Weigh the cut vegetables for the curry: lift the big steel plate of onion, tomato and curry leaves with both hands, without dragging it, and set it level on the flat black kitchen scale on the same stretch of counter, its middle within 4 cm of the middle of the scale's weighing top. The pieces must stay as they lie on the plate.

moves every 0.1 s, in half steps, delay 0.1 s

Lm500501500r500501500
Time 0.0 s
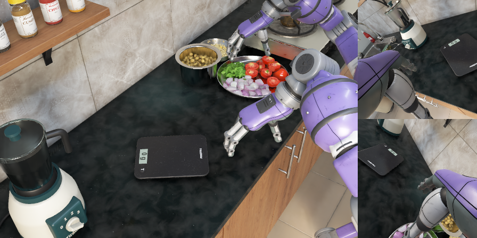C542 R553664509500600500401500486096t515488623i521606624m504606625r487607622e632660536 L541658407500600500599500514096t515512623i521394624m504394625r487393622e583627338

R500500506500504500500t500506501i500494501m500494500r500494500 L500502508501504501500t500494501i500506501m500506500r500506500
R501500516500512500500t500511501i500489501m500488500r500488500 L501506524504512504500t500489501i500511501m500512500r500512500
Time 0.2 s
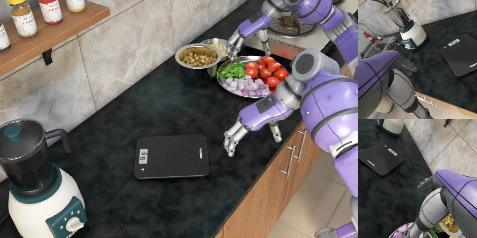C542 R553664509500600500401500486096t515488623i521605624m504606625r487606622e632660536 L541657407500600500599500514096t515512623i521395624m504395625r488394622e583627339

R502500528500520500500t500511501i500488501m500488500r500488500 L496512540507520510500t500488501i500512501m500512500r500512500
R502500540500526500500t500512500i500488500m500488500r500488500 L491516551508526511500t500487500i500512500m500512500r500512500
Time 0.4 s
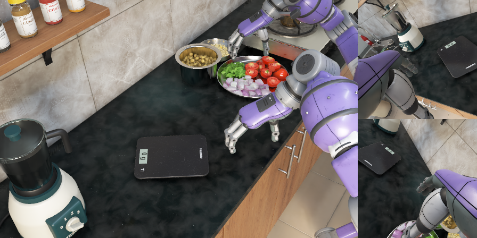C542 R553664511500600500400500492085t515497624i521596626m504597625r488597622e633659536 L541658410498600502600502508085t515503624i521404626m504403625r488403622e582628339

R503502547500530500500t500512500i500489500m500488500r500488500 L481520558510528513500t500488500i500511500m500512500r500512500
R503504552500534500500t500512500i500490500m500488500r500488500 L472522563512532516500t500488500i500510500m500512500r500512500
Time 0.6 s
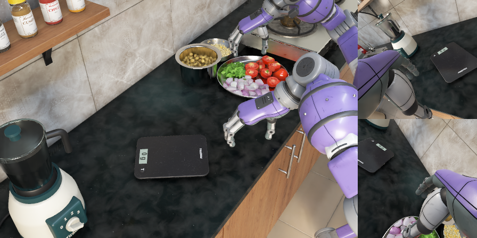C542 R553664515500600500400500502071t515504624i521589626m504590625r488590622e634659536 L540660416494600505600506499070t515496624i521411626m504410625r488410622e581630340

R505504557500536500500t500512500i500489500m500488500r500488500 L468524567514534517500t500488500i500511500m500512500r500512500e481534507
R505504559500536500500t500511500i500488500m500488500r500488500 L465524567514536517500t500489500i500512500m500512500r500512500
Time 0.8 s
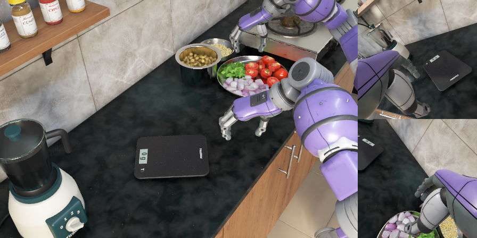C542 R554665521500600500401500514056t515511624i521582626m504582625r488582622e636659536 L536662423489599511598512487055t515488624i521418626m504418625r488418622e579633341

R503506558500534500500t500510500i500488500m500488500r500488500 L468524567512534516500t500491500i500512500m500512500r500512500
R503506561500536500500t500509500m500489500r500493500e508502500 L471528567512536516500t500491500i500513500m500512500r500512500
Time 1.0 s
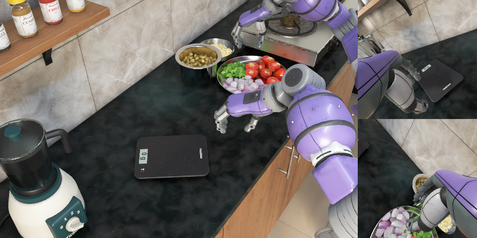C542 R554665526500600499403500523044t515517624i521576626m504576625r488576622e638658536 L534664428486598515596517479044t515483624i521424626m504424625r488424622e577637342

R505508559503536500500t500509500i500494500m500495500r500495500 L480528569512534516500t500490500i500506500m500505500r500505500
R505508559503534500500t500503500i500496500m500497500r500496500 L487528571515534516500t500491500i500506500m500505500r500505500
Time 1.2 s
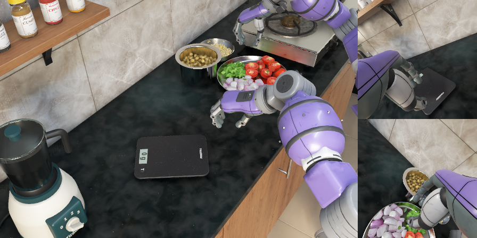C542 R555666534500600499408500539029t515524625i521569626m504567626r488569622e639658536 L530667437483596522590524465027t515476625i521434626m504434625r488434622e575641344

R505512562500536500500i500498500r500497500 L499530574515536516500t500496499i500505499m500503499r500504500
R503512564500536500500t500505499i500495499m500497499 L509532575514536517500t501485495i500513496m500508498r500503500e486544520
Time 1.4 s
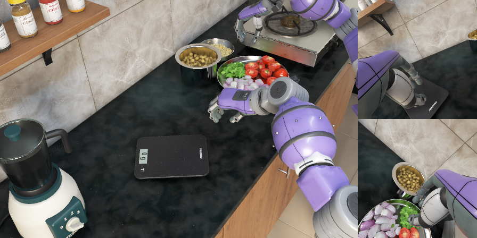C542 R555667538500600500412500547025t515527625i521567626m504566625r488567622e640658536 L529670443481594528586529458021t515471625i521435626m504435625r488434622e573646346

R503516561500536500500t500502500i500499500m500499500 L523532578514534517500t500499500i500502500m500501500e488540525
R505518559501534501500 L535532580514534517500t501491498i500504499m500502500e488546528
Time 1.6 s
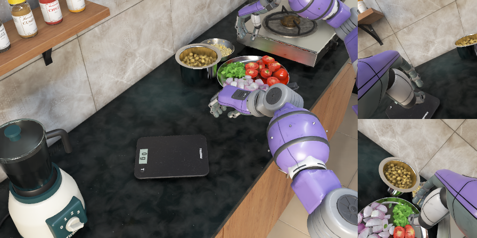C542 R556668546500600499421501561021t515528624i521564625m504565625r488566622e640657536 L530674453480591536576538447006t516463622i521444623m504440624r488437622e571651348

R506520561501536501500m500501500 L548534581512534516500t499505502i500494502m500498501e490548530
R505524562501536499500i500501500 L558536583512534516500i500496501e491550537
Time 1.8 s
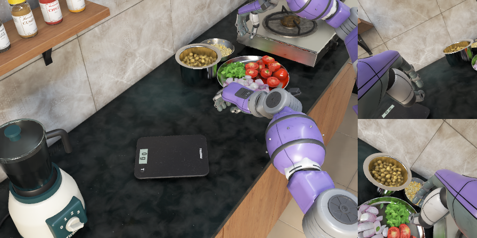C542 R557670553500600499429500570021t515528624i521565626m504565625r488566622e641657535 L535677462479588543566545440006t516462623i521443624m504439625r488437622e570655351

R502528559501536499500 L565538582512534516500e492552541
R503532558500534500500 L569538580513534513500e495550544
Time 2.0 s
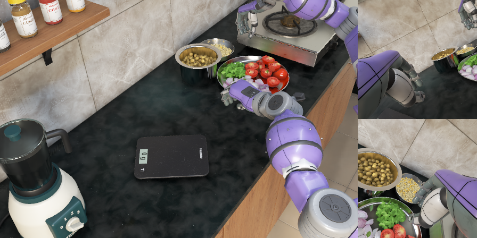C542 R557673559500600499439501579022t515528625i521565626m504565625r488566622e640657535 L541680471480585549556551434013t515467624i521439625m504438625r488437622e569660355

R505536554501534501500 L571538576513532513500e498534544
R505540554501536501500 L574538576511530514500e501534550
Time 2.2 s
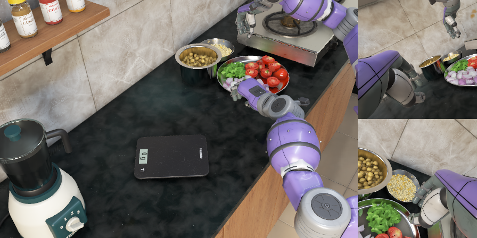C542 R557676564500600499447501585022t515528625i521565626m504565625r488566622e639657536 L547683477482583553548555431014t515467624i521439625m504438625r488437622e569665360

R503550550501536499500 L574544579511530514500e505550557
R502556545501536499500 L568544579511530512500e509558558
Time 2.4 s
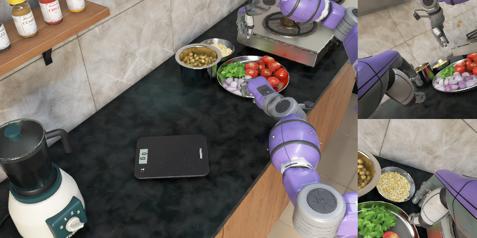C542 R558681571500600499461500592022t515528625i521565626m504565625r488566622e639657536 L557688487484579560534561429014t515468624i521439625m504438625r488437622e569668365

R502560537500532500500 L558544572511528512500e513560557
R501566530501530501500 L553546566510526513500
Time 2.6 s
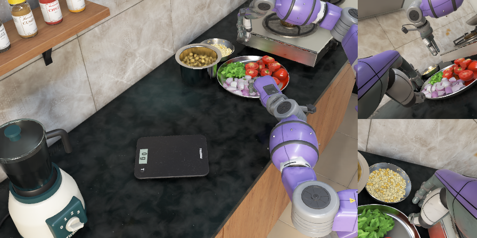C542 R558685574500600500470500595022t515528625i521565626m504565625r488566622e637657536 L562691494487576563527564428014t515468624i521439625m504438625r488437622e570674371

R501560521501524501500 L536540554507520510500
R503552511500518500500 L522536546507516507500
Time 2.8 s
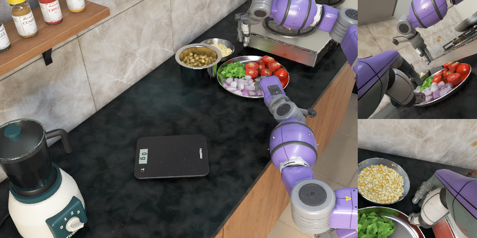C542 R558694578500600500483500599022t515528625i521565626m504565625r488566622e636658536 L569697502490573567514568428014t515468624i521439625m504438625r488437622e571680377

R501538504500510500500 L511528534504512504500
R500528500500506500500 L505522523503508503500
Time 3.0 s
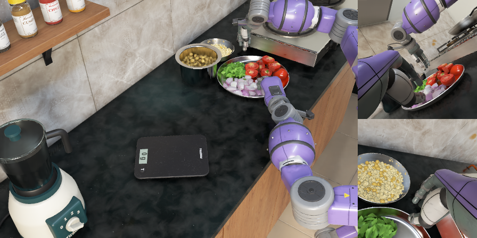C542 R559699579500600499489500599022t515528625i521565626m504565625r488566622e635658536 L571701507492571570509570429014t515468624i521439625m504438625r488437622e573683381

R500518500 L501512513
hold
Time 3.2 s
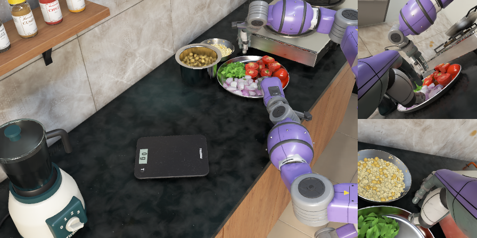C542 R559701579500600500490500599022t515528625i521565626m504565625r488566622e635658536 L571702509493571570507570429014t515468624i521439625m504438625r488437622e574683383

hold
R500502500 L500502500
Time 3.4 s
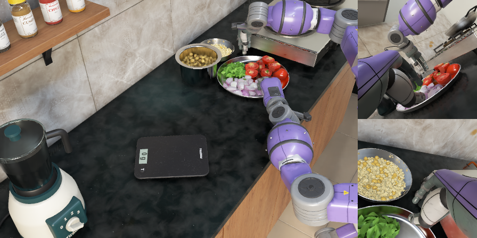C542 R559702579500600500490500600022t515528625i521565626m504565625r488566622e635658536 L571703509493571570507571430014t515468624i521439625m504438625r488437622e574684384

R500518500 L497514508
R500536500 L495530515
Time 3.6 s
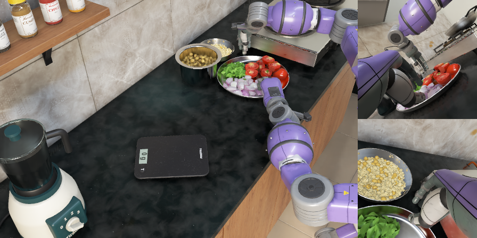C542 R559702579500600500490500600022t515528625i521565626m504565625r488566622e635658536 L571703509493571570507571430014t515468624i521439625m504438625r488437622e574684384

R499544501 L494536520500502500500
R499542501 L495534518
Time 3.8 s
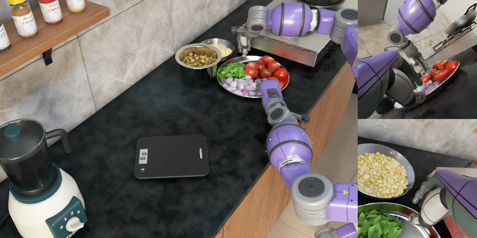C542 R559707579500600500490500600022t515528625i521565626m504565625r488566622e635658536 L571707511493571570507571429014t515468624i521439625m504438625r488437622e575686386

R500532500 L497526514
R503524500 L498520510
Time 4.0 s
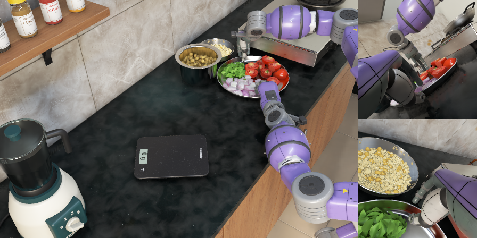C542 R558710579500600500490500600022t515528625i521565626m504565625r488566622e635658536 L570709513494571570506571430014t515468624i521439625m504438625r488437622e576687388

L500510506
R500504500
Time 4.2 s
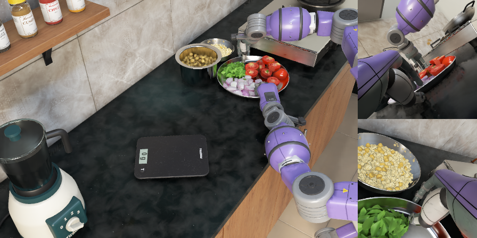C542 R559713579500600500490500600022t515528625i521565626m504565625r488566622e635658536 L570712514494571570506571430014t515467624i521439625m504438625r488437622e577689389

Lt500502501
hold
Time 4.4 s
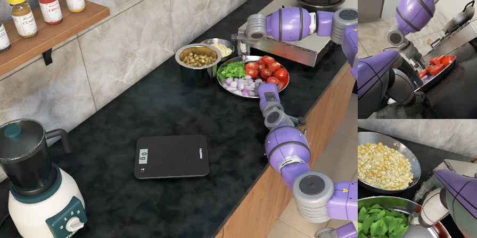C542 R559713579500600500490500600022t515528625i521565626m504565625r488566622e635658536 L570712514494571570506571430013t515466624i521439625m504438625r488437622e577689389

Lt500503501
Rt500503500i500497500m500498500r500497500 Lt500500501i500502500m500502500r500503500
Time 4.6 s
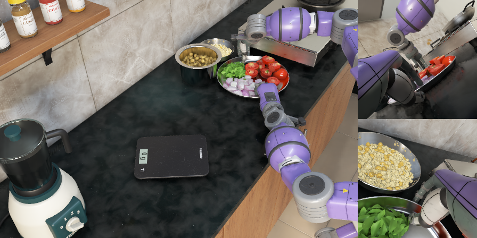C542 R559713579500600500490500600022t515528625i521565626m504565625r488566622e635658536 L570712514494571570506571430013t515466624i521439625m504438625r488437622e577689389

Rt500506500i500494500m500496500r500495500 Lt500496500i500505500m500505500r500505500
Ri500494500m500496500r500495500 Lt500495500i500505500m500505500r500505500
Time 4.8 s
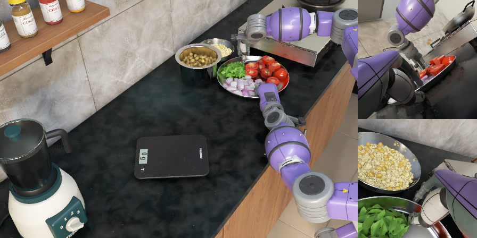C542 R559713579500600500490500600019t515529625i521564626m504564625r488564622e635658536 L570712514494571570506571430012t515466625i521440626m504438625r488439622e577689389

Rt500505500i500494500m500495500r500494500 Lt500494500i500506500m500506500r500506500
Rt500505500i500494500m500495500r500495500 Lt500495500i500506500m500507499r500506500
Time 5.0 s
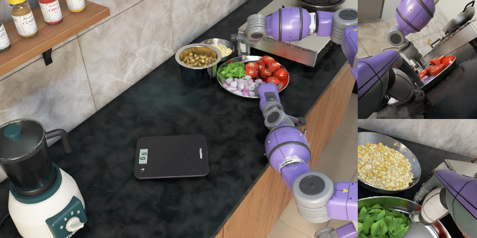C542 R559713579500600500490500600012t515533625i521559626m504561625r488560622e635658536 L570712514494571571506571430006t515462624i521443626m504440626r488443622e577689389

Rt500505500i500494500m500495500r500494500 Lt500495500i500506500m500507499r500506500
Rt500505499i500493499m500495500r500494500 Lt500499500i500501499m500506500r500501499
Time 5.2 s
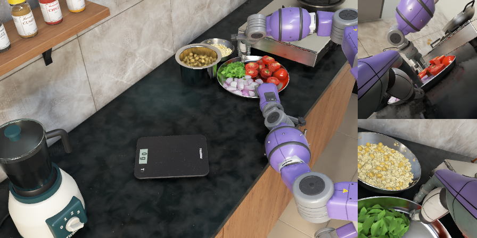C542 R559713579500600500490500600008t515535625i521557626m504559625r488558622e635658536 L570712514494571570506571430001t515460625i521445626m504444626r487445622e577689389

Rt500506499i500498499m500495500r500499499 Lt501485494i499510496m500503498r501504498
Rt500502499m500495500r500500499 Lt504471486i498518492m501506496r501506497
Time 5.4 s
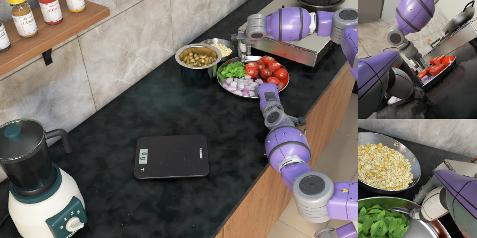C542 R559713579500600500490500600004t515536625i521555626m504556625r487556623e635658536 L570712514494571571506571430000t515460625i521446627m504446626r487445623e577689389

Rt501514495i499490497m500497498r501496498 Lt506460476i498523487m501509493
Rt503528487i498482492m501493495r501495498 Lt506461477r501506497
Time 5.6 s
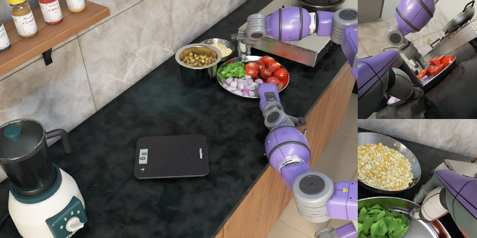C542 R559713579500600499490501600002t515537625i521555626m504554626r487556622e635658536 L570712514494571570506571430000t515459624i519447626m504447625r487446622e577689390

Rt506539479i498475488m501489493r501493497 Li500523487
Rt506535480i500475487 Lt506464478r501507497
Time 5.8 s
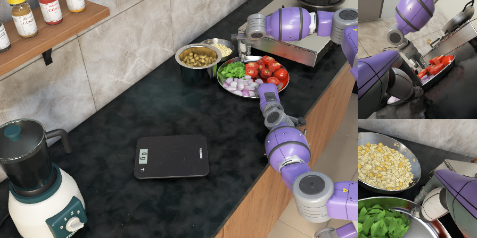C542 R559713579500600499490501599000t514541623i517553625m504554625r488555622e635658536 L570712514494571570506571429000t515457624i521447626m504446624r487445622e577689390

R501494501t506534481r501493497 L500494500t505464479
R500488500 L500486500
